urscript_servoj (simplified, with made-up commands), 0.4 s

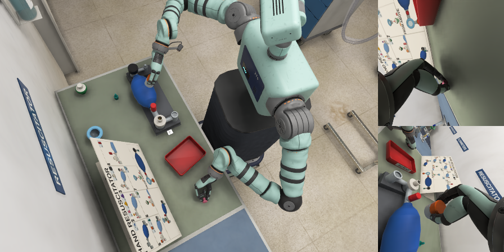R joints 45 62 -26 130 84 -68 14, 464 -132 192, 39 10 -91, 37 89 26, 28, tips 13 18 104, 20 59 105, 6 59 105. L joints 8 52 -33 133 23 -120 66, 377 360 11, 6 75 -66, -100 8 0, 2, tips 13 -28 104, 13 -48 106, 5 -37 57. Torso joints 235. Base. Camera 576 465 1156, -19 -34 -92, -95 30 8
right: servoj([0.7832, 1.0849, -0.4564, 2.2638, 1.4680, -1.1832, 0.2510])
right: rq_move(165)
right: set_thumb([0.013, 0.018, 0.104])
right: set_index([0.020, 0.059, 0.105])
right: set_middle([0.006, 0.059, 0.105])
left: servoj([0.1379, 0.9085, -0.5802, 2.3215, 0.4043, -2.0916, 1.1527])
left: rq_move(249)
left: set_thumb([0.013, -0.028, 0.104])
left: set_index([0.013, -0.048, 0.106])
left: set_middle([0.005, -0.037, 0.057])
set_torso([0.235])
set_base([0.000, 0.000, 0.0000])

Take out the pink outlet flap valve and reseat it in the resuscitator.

right: rq_move(212)
right: set_thumb([0.014, 0.036, 0.099])
right: set_index([0.019, 0.049, 0.104])
right: set_middle([0.006, 0.052, 0.103])
left: servoj([0.1356, 0.9026, -0.5405, 2.3558, 0.4433, -2.1294, 1.1333])
left: rq_move(255)
left: set_thumb([0.014, -0.034, 0.103])
left: set_index([0.014, -0.043, 0.104])
set_base([0.000, 0.000, 0.0002])
